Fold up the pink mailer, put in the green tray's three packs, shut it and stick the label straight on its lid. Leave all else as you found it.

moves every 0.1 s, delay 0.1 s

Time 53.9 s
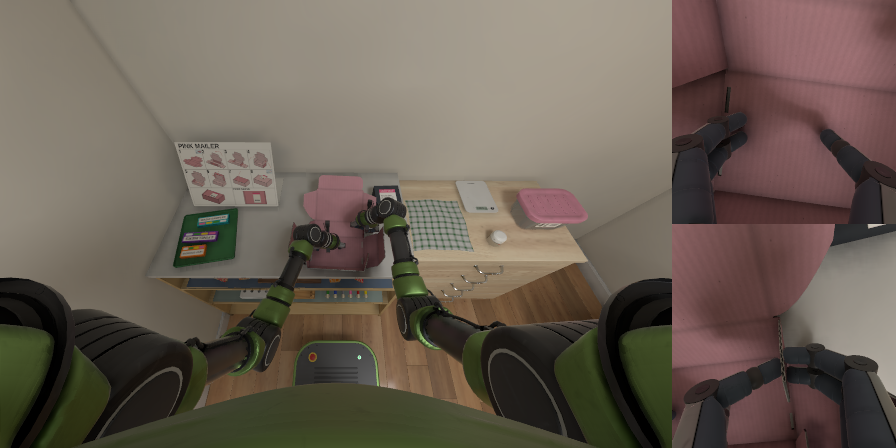C557 R534709373502596527600501491000t500492628i512507629m488507630e557654271 L495720357497596529600504498080t500549645i512452646m488452646e454656259 E500557

R498509473520500499500
R498513473516500499500
R498517474513500499500
R499521476511499499500 L499512499
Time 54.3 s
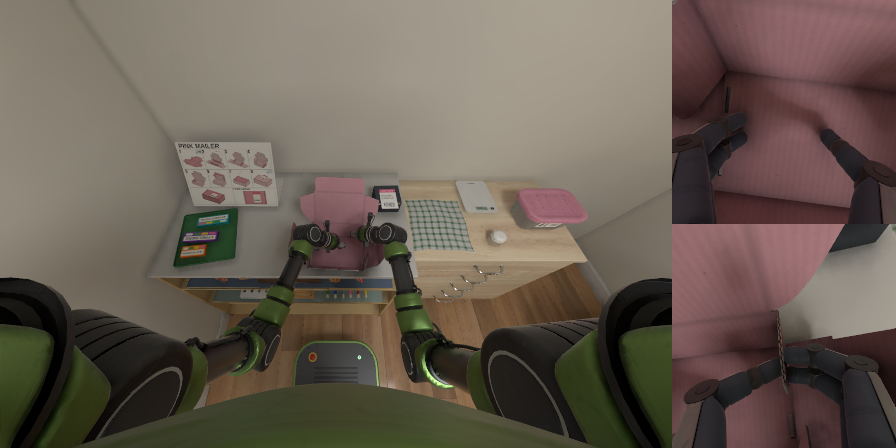C557 R534711366503587549600502491000t500492628i512507629m488508631e558658251 L495720358497596530600503498080t500549646i512452646m488452646e454656260 E500557

R499521480508499499500i500494498m500492495
R500516487505500500500 Lt500505500
hold
R500506497
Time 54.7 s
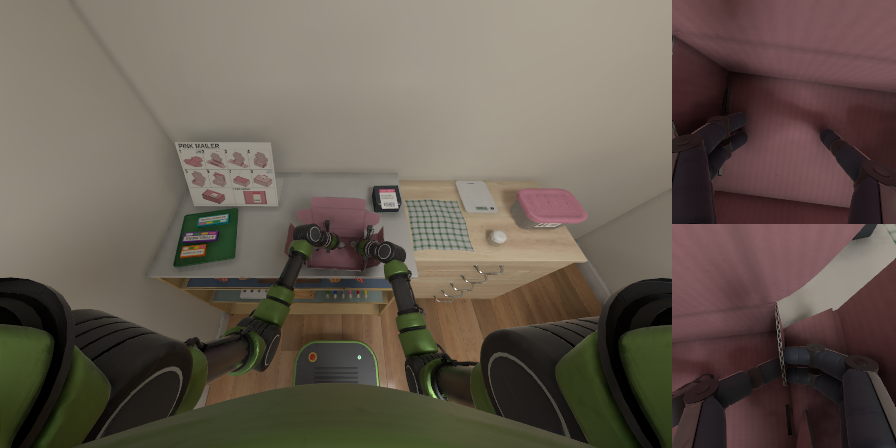C557 R533716360504581559600502491000t500492628i512507629m488508631e559658241 L495720358497595530600503498080t500549646i512452646m488452646e454656260 E500557

Lm500501502
hold
L499511499
Rm500491494 L500495498500500498500
L501477498499501495500t500505499m500500501
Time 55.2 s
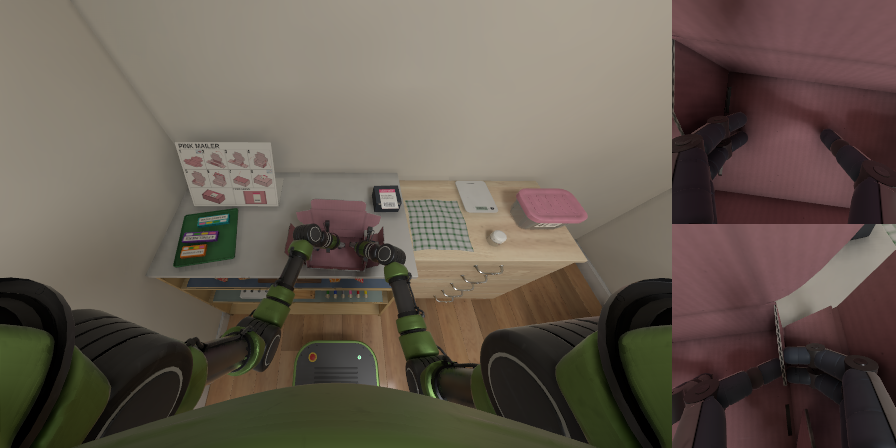C557 R533716359504580560600502491000t500492628i512507629m488508631e559658240 L495719358497595530600504498080t500549646i512452646m488453647e454656260 E500557

L501471498t500502499
L500476499500501496500t500499500i500503500m500499499
L495485497500502494500t500490498i500511491m500507494
L490485496500503490500t500487494i500512489m500509492
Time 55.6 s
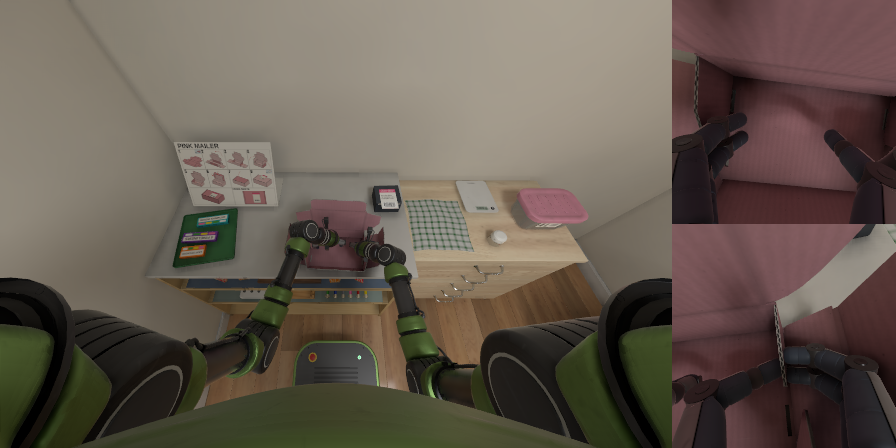C557 R533716358504580559600502491000t500492627i512507629m488508630e559658238 L496712356501596529600499497084t500553645i512452646m488453648e453657258 E500557

L488477491498504488500t500487490i500513486m500512486
L488470485496505487500t500487486i500504493m500511487
L490465480495506488500t500490490i500503495m500504493
L492463477494506488500t500496494i500503498m500503497
